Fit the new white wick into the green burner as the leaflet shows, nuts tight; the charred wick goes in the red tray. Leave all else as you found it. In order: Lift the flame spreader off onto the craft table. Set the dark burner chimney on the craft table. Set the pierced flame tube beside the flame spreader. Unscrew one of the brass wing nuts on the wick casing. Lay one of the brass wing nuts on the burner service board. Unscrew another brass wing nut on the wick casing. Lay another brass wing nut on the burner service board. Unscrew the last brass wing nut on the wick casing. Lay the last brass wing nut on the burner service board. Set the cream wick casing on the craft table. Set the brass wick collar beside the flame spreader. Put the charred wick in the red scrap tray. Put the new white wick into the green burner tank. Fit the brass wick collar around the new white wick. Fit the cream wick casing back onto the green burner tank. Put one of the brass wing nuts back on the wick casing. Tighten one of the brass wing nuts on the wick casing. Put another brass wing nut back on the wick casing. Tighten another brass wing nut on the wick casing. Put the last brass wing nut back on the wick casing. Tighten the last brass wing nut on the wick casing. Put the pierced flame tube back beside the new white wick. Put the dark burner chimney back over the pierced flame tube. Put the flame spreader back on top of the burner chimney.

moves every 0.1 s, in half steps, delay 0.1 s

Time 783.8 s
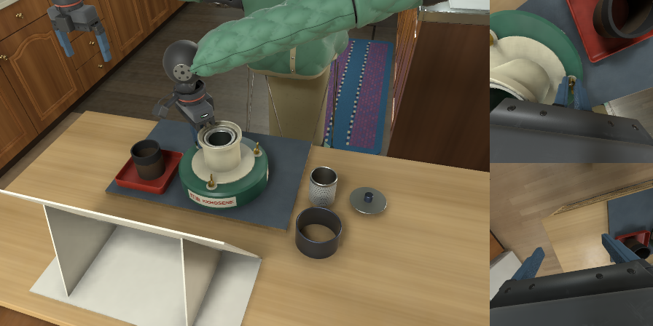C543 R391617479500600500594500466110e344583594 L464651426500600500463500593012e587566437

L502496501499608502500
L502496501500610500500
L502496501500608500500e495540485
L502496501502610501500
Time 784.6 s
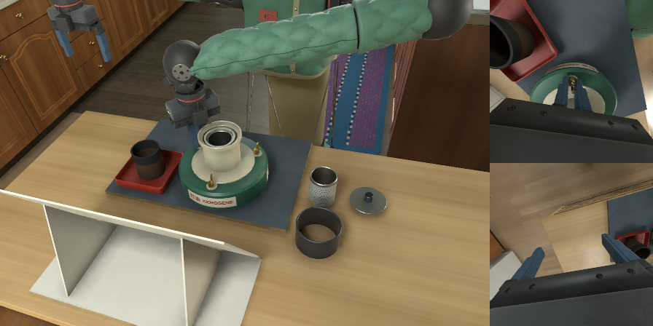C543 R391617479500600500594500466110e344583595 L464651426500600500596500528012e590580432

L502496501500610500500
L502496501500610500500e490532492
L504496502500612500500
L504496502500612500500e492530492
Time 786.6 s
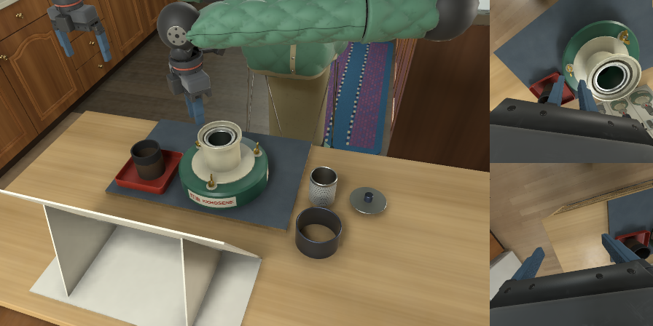C543 R391617479500600500594500466110e344583594 L466626425500600500550500414027e594574434

L559414473500484500540e534472512
L577446467500480500540e550486510
L591474460500474500540e564500507
L597504456500472500540e569514505
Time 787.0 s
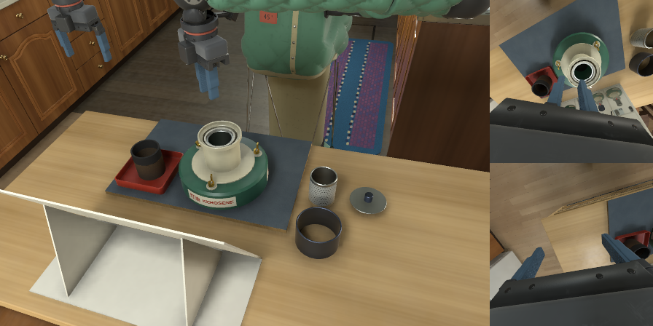C543 R391617479500600500594500466110e344583594 L480611419500600500562500421043e608569437

L597524456500472500529
L591542460501474498500
L586550460501476498500
L583554461500476500500e560536506
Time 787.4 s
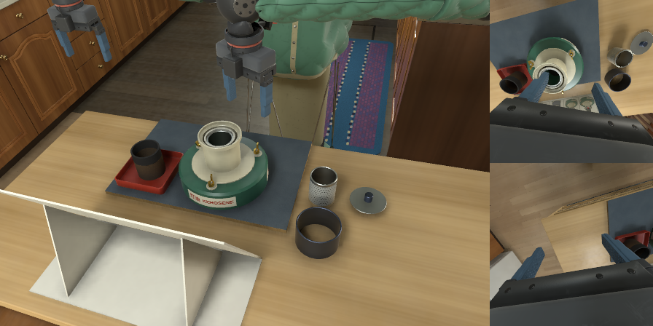C543 R391617479500600500594500466110e344583595 L500618409500600500577500436083e625575438

L585558464500476500500e562536508
L585560464500476500500e555538508
L583560463500476500500e553540509
L580558464500478500500e547534511
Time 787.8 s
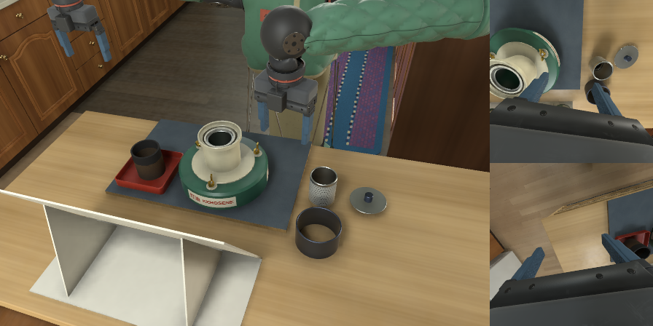C543 R391617479500600500594500466110e344583595 L516630401500600500586500449083e637580441

L577556465500478500500
L564542472500482500500
L544528482498488499500
L523512492498494499500
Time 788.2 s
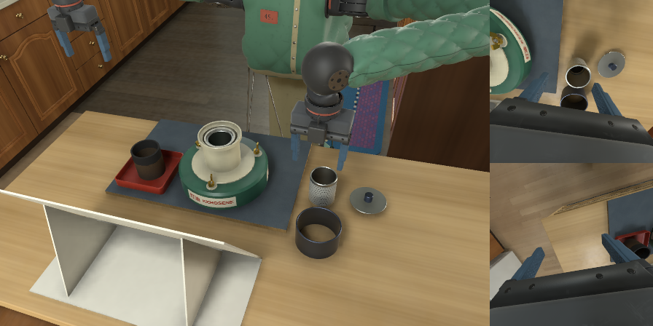C543 R391617479500600500594500466110e344583595 L532642394500600501593501463083e648587444

hold
hold
hold
L502512501
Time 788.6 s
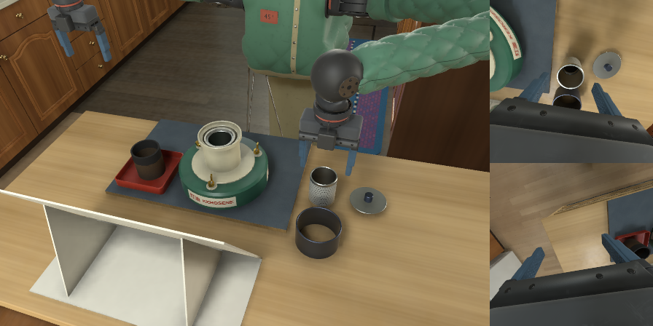C543 R391617479500600500594500466110e344583595 L534644393500600500594500466083e650588445

L502528501
L501542503
L501548503
L502540501e489516491
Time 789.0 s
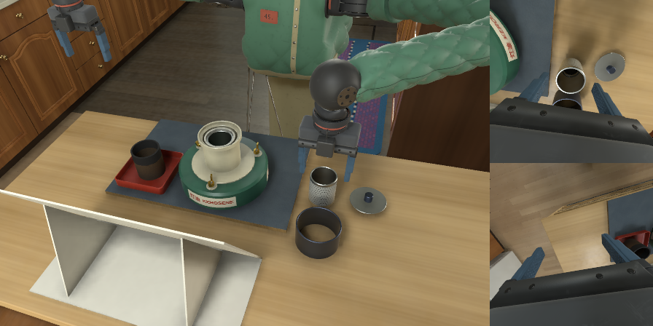C543 R391617479500600500594500466110e344583595 L534650393500600500594500466083e650591444

L502528501
L501510503
hold
hold
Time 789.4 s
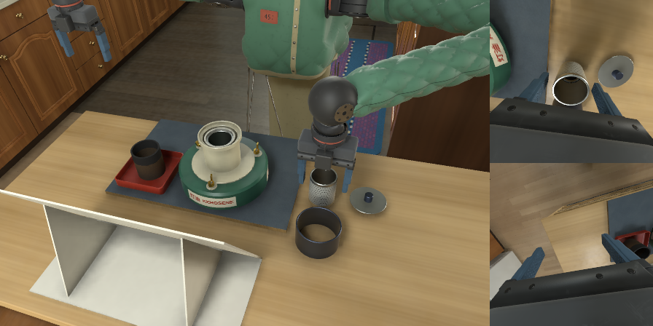C543 R391617479500600500594500466110e344583595 L534657392500600500594500466083e650593444

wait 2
L502498501500500500460
L502498501500500500460
L502496501500500500460
L503496503500500500460
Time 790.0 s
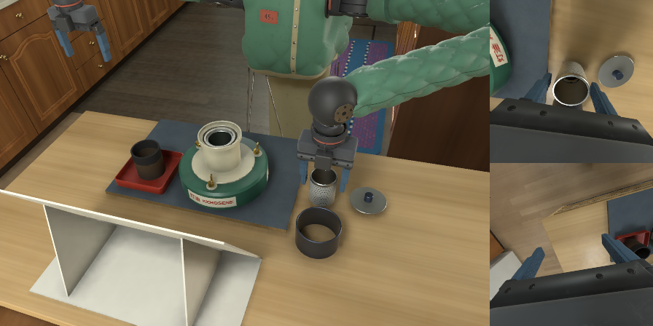C543 R391617479500600500594500466110e344583595 L534657392500600500594500466058e650593444

L503498503500500500490
L502498501500500500490
L502484501500500500490
L502464501
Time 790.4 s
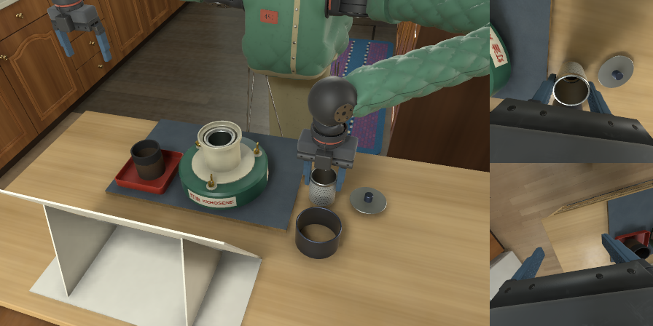C543 R391617479500600500594500466110e344583595 L534656393500600500594500466057e650593444

L499436502
L496412505e484470498
L489400506e477462497
L481398509e469458496
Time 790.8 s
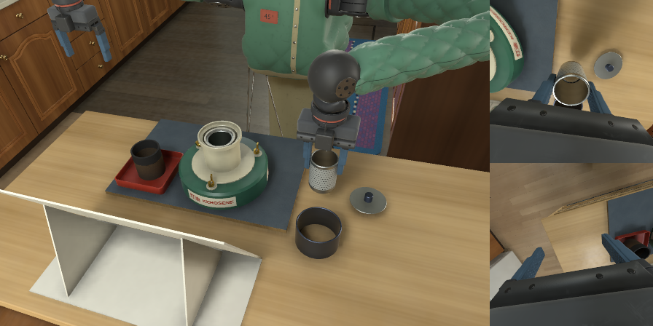C543 R391617479500600500594500466110e344583595 L533639393500600500594500466057e648586445

L469402513e460460492
L456406516e449460487
L441418521e440466483
L428432526e428468481
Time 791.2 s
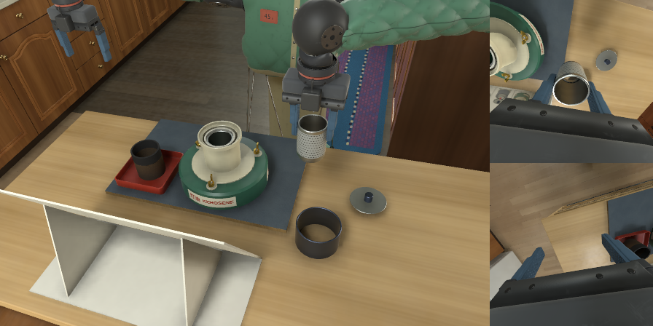C543 R391617479500600500594500466110e344583595 L523619396500600500594500466057e640576443

L418452531e422470480
L410470534e415474480
L405484534
L406498532
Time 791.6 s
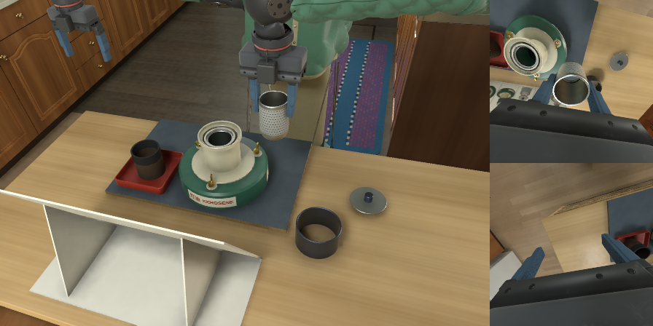C543 R391617479500600500594500466110e344583595 L503612403501600500594499466057e623570440

L410508534e413500479
L409516536e412500483
L422518530e422506485
L446514521e440510488
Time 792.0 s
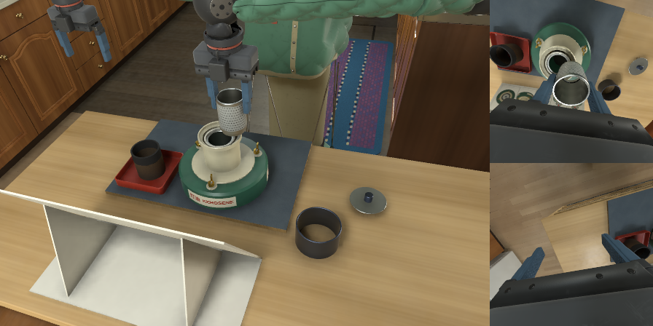C543 R391617479500600500594500466110e344583595 L483615410501600500594499466057e607569437

L469508513e460508492
L491502507
L501496503
hold
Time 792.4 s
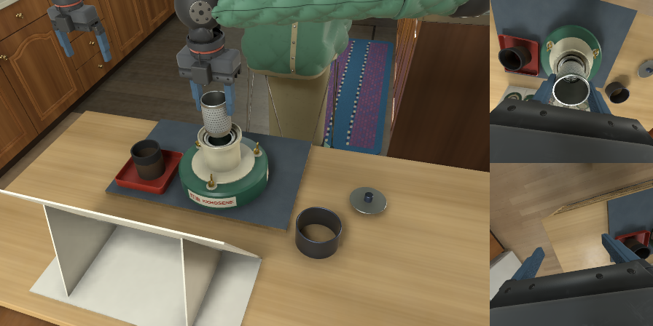C543 R391617479500600500594500466110e344583594 L479617412500600500594500466057e603568436

hold
L502508501
L502518501
L502522501
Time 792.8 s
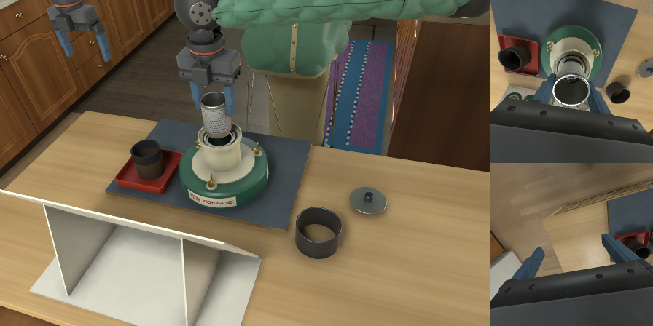C543 R391617479500600500594500466110e344583595 L479618412500600500594500466057e603569436

L504520502
L504520502
L504518502
L502510501
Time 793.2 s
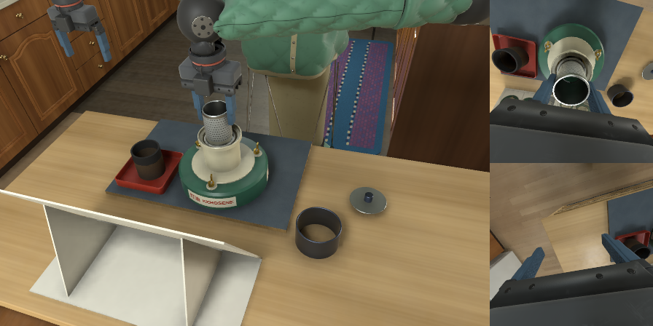C543 R391617479500600500594500466110e344583595 L479623411500600500594500466057e603572435

L502502501499500502500
hold
hold
L502498501500500500518
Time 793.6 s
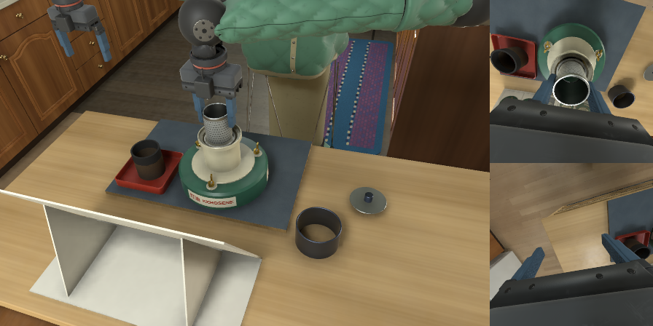C543 R391617479500600500594500466110e344583595 L479625411500600500594500466057e604573435

hold
hold
hold
L503492503
L503472503
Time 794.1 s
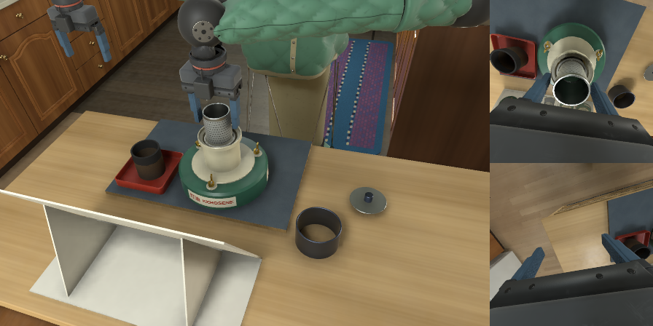C543 R391617479500600500594500466110e344583595 L479625411500600500594500466075e603573435

L504448500e487482505
L509424495e488474508
L518416488500500500535e492472510
L539442469
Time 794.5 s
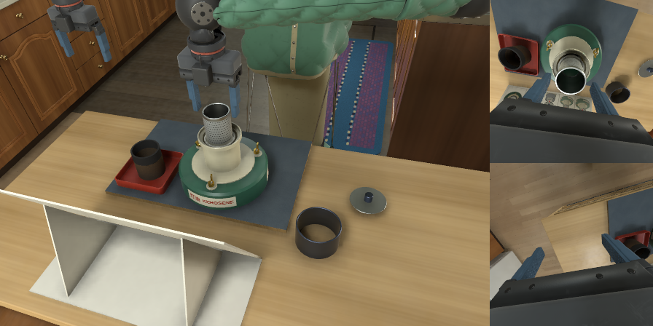C543 R391617479500600500594500466110e344583595 L479615411500600500594500466075e603568437

L560482449
L575512434
L579526429
L579532431e536530496
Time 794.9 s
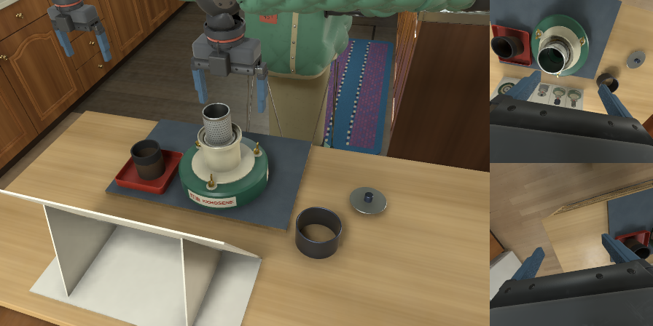C543 R391617479500600500594500466110e344583594 L492610398500600500594500466110e614570438

L578530433e534528497
L578528433e531530498
L578532433e529534497
L573540435e524536495
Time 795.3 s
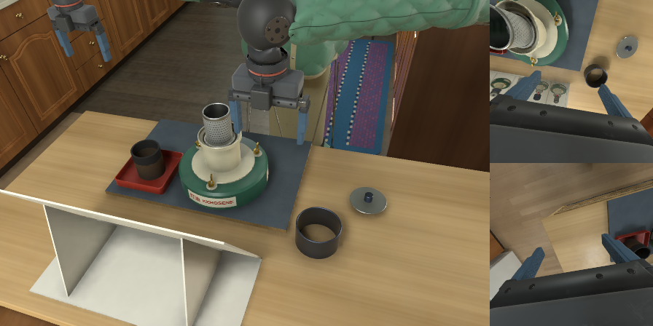C543 R391617479500600500594500466110e344583595 L509617383500600500594500466110e624575438

L573552435e522538494
L564566445e518540494
L553576455
L539588469
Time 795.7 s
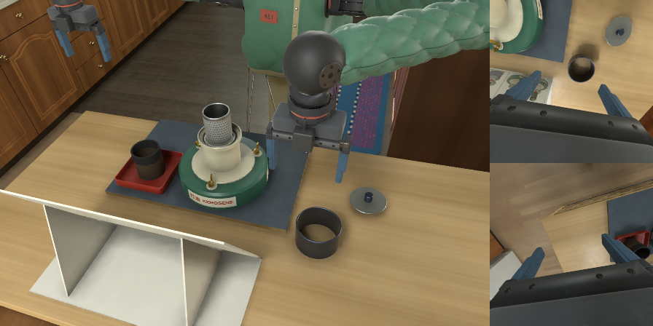C543 R391617479500600500594500466110e344583595 L522628371500600500594500466110e630581438

L526590478
L513574490
L508552497
L504524502
